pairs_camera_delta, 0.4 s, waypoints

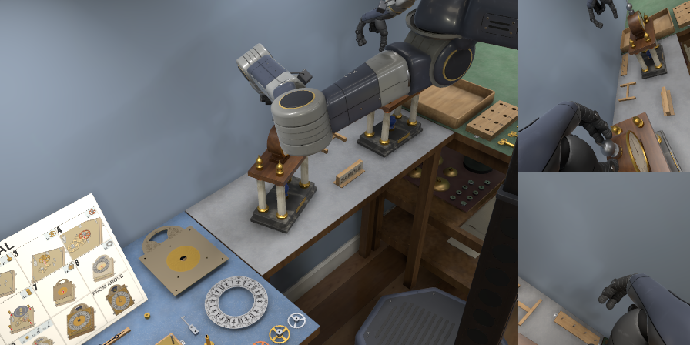R 345 -392 1630, 6 77 64, -68 -43 59, 56, tips 15 11 125, 24 82 125, 6 82 125, -10 40 66, -22 39 59. L 53 -142 1358, 6 77 63, -27 62 -74, 26, tips 15 -26 125, 24 -67 125, 7 -67 125, -10 -42 56, -22 -42 51. Base. Camera 1889, -7 -77 -63

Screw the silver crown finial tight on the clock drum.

R: position x=+0 y=+0 z=+0 grip=+1 thumb thumb_x=+0 thumb_y=+0 thumb_z=+0 ring ring_x=+0 ring_y=+0 ring_z=+0 little little_x=+0 little_y=+0 little_z=+0 | L: position x=+1 y=+0 z=-1 rotation rx=-2.1 ry=-24.0 rz=-19.7 grip=-1 thumb thumb_x=+0 thumb_y=+0 thumb_z=+0 index index_x=+0 index_y=-1 index_z=+0 middle middle_x=+0 middle_y=+0 middle_z=+0 ring ring_x=+0 ring_y=+1 ring_z=+8 little little_x=+1 little_y=+3 little_z=+7 | base forward=+0 left=+0 turn_left=+0.0
